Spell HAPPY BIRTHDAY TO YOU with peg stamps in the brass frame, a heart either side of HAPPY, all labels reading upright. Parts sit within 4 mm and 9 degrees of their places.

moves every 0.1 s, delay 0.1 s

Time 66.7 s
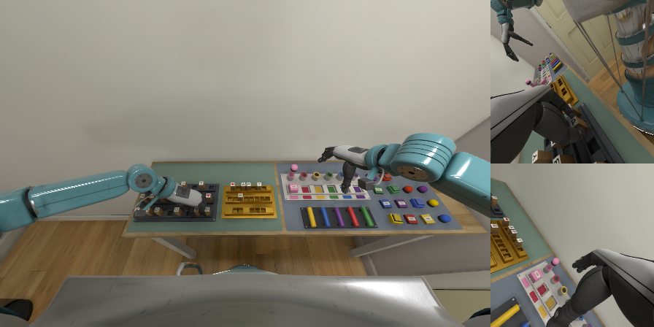C553 R566604320500600500470500595096t515488623i521606624m504606625e628560249 L453642305500600500400500499007t515469625i515437625m507457574e378566267 E500553

L500494500t500499500i500501500
L500489500t501495498i501505498
L500481500500499500500t501490496i502510496m500500497
L500474500500496500500t501487495i502512495
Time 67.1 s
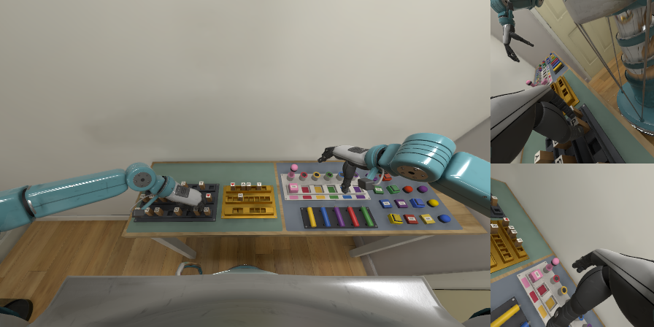C553 R566604320500600500470500595096t515488623i521606624m504606625e628560249 L453640305500600500400500499004t515467625i515439626m507457574e378565267 E500553

L501471501500491500500i502511496m500500497
L504472502500485500500m500500497
L511477506500482500500m500500497
L519484509500481500500m500500497
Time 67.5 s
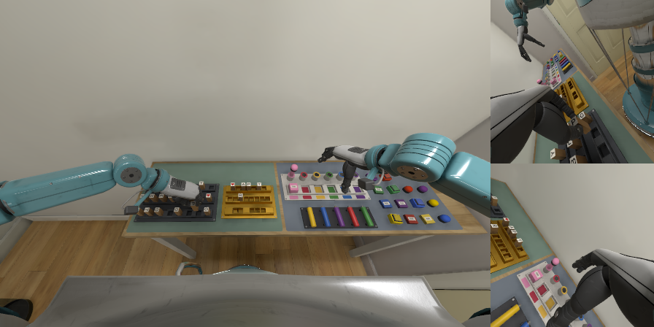C553 R566604320500600500470500595096t515488623i521606624m504606625e628560249 L454628306500600500401500486002t515466624i516440625m507456570e374560265 E500553

L525490511500481500500e510505514
L526494512500480500500m500500497
L526496513500480499500
L527498513500480499500
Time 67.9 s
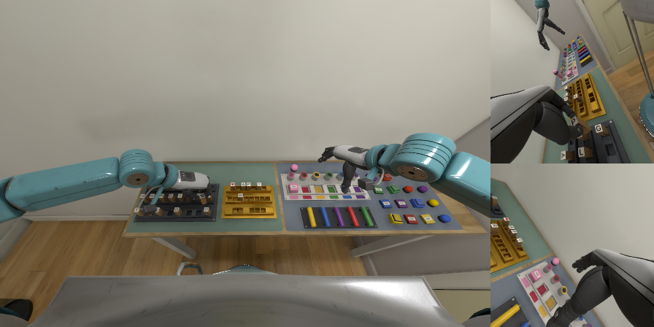C553 R566604320500600500470500595096t515488623i521606624m504606625e628560249 L463623310499600500408500460002t515466624i516440625m507456567e378562269 E500553

L527499513500481500500t502488497m500500497
L527500513500481500500
L526500513500480500500
L526501512500480500500m500499499
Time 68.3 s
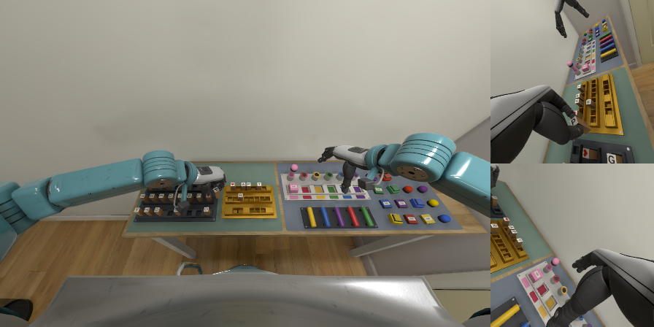C553 R566604320500600500470500595096t515488623i521606624m504606625e628560249 L474623316500600500423500436003t515466624i516440625m507456564e387570276 E500553

L527500513500481500500
L527500513500481500500
L527500513501481500500
L526500513501481500500
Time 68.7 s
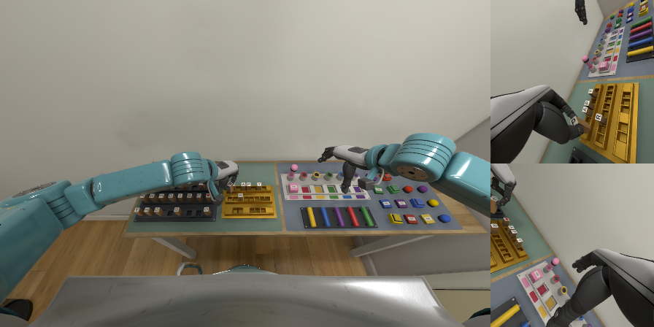C553 R566604320500600500470500595096t515488623i521606624m504606625e628560249 L485623321500600499444499417003t515466624i516440625m507455563e401579282 E500553

L526500512500481500500
L526502512500480500500
L526504512501481500500e542508508
L525507512501481500500e541506506
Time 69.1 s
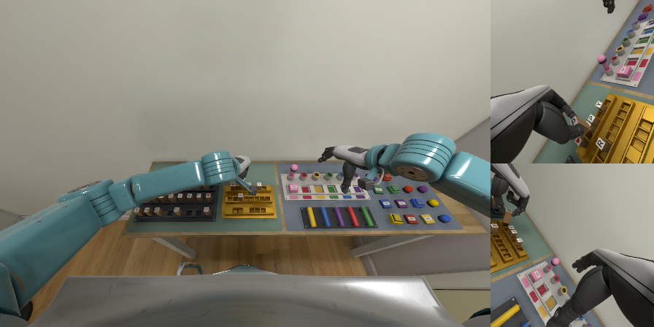C553 R566604320500600500470500595096t515488623i521606624m504606625e628560249 L496623327500600499470499405003t515466624i516440625m507455563e418584286 E500553

L522513511501482500500e537506502
L517519508500483500500
L509523504500489500500
L503524501501494500500
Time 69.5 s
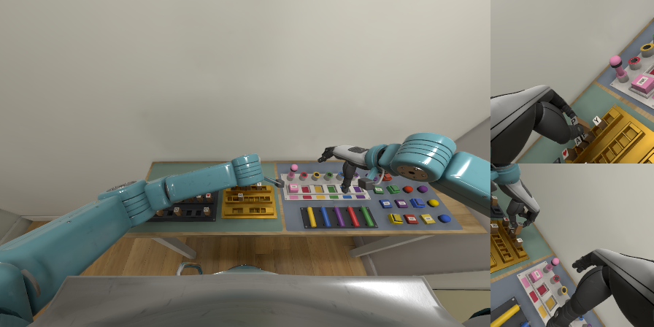C553 R565604320500600500470500595096t515488623i521606624m504606625e628560249 L505628331500600500496500400003t515466624i516440625m507455563e434587287 E500553

L500518500
L499511500
hold
hold
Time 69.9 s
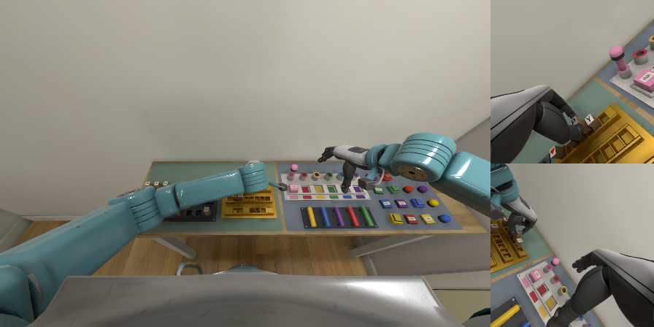C553 R566604320500600500470500595096t515488623i521606624m504606625e628560249 L506636332500600500502500400003t515466624i516440625m507455563e436590285 E500553

L500500500
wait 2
L500503500
L500506499
L500509499
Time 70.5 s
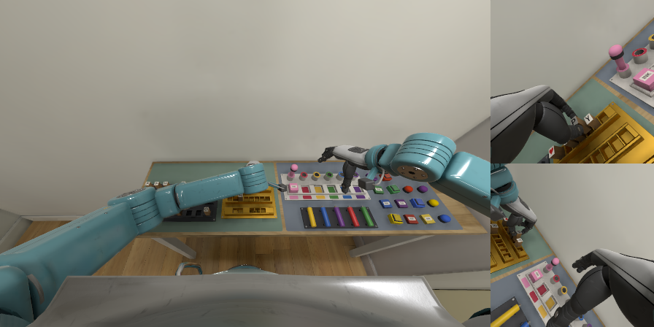C553 R566604320500600500470500595096t515488623i521606624m504606625e628560249 L506637332500600501501501400003t515466624i516440625m507455563e436590284 E500553

L500510500
L500510501
L500508500
L500505500
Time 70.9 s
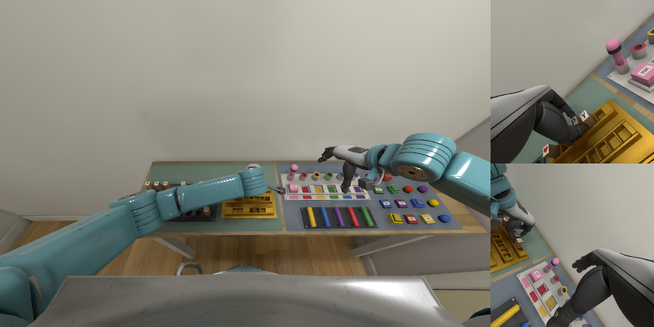C553 R566604320500600500470500595096t515488623i521606624m504606625e628560249 L506641331500600500501500400003t515466624i516440625m507455563e436591283 E500553

hold
hold
hold
Lt501494498i500506498
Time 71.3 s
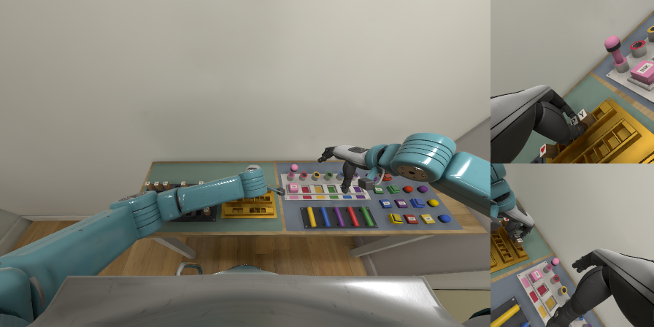C553 R566604320500600500470500595096t515488623i521606624m504606625e628560249 L506642331500600501501501400003t515466624i516440625m507455563e436591283 E500553

Lt501500500i500501500
Lt500501500i500499500
L500499500t500501500i501498500
L500494500t499502500i500498500
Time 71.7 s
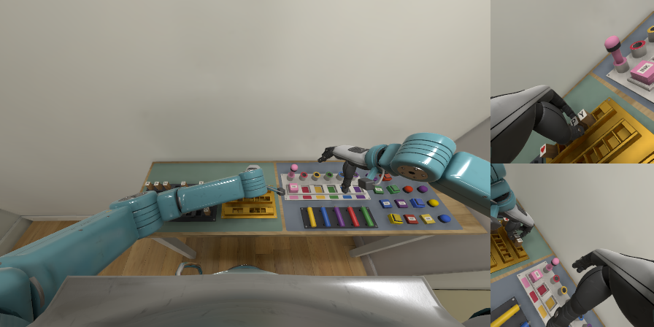C553 R566604320500600500470500595096t515488623i521606624m504606625e628560249 L506642331500600501501501400005t516467624i516438625m507455563e436591283 E500553

L498487500t500502500i500498500
L491478500e489493507
L482473501t500503500m500501505
L467477501m500501506
